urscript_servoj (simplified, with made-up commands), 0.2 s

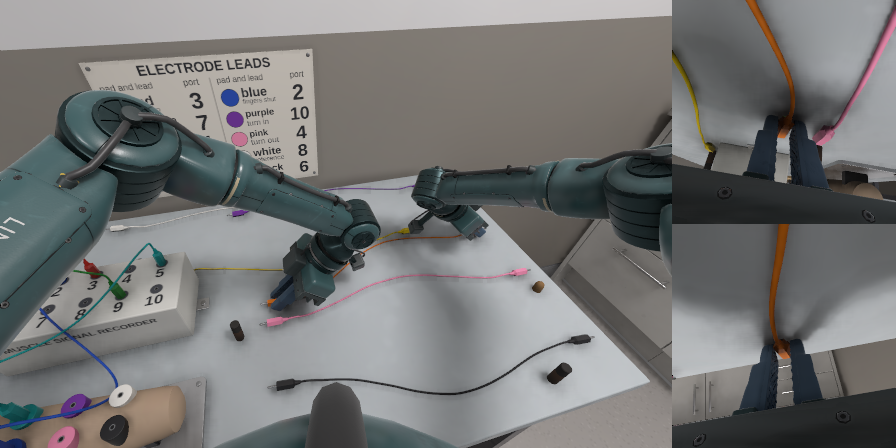R joints 89 20 -124 62 63 -81 -56, 615 -317 16, 23 -68 -69, 95 32 0, 14. L joints 97 -3 -130 77 104 -94 -6, 427 104 16, -13 64 -75, -98 -19 0, 13. Torso joints 327. Base. Head 0 42. Camera 113 0 482, 74 0 -67, 0 -100 0
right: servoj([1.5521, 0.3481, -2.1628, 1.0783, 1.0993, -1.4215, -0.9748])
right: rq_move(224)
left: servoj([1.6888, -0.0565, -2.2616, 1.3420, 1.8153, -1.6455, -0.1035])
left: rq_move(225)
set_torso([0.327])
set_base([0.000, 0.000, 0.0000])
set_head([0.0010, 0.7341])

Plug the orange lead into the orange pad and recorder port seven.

right: servoj([1.5508, 0.3482, -2.1630, 1.0769, 1.0997, -1.4197, -0.9762])
right: rq_move(255)
left: servoj([1.6840, -0.0551, -2.2628, 1.3431, 1.8169, -1.6408, -0.1051])
left: rq_move(255)
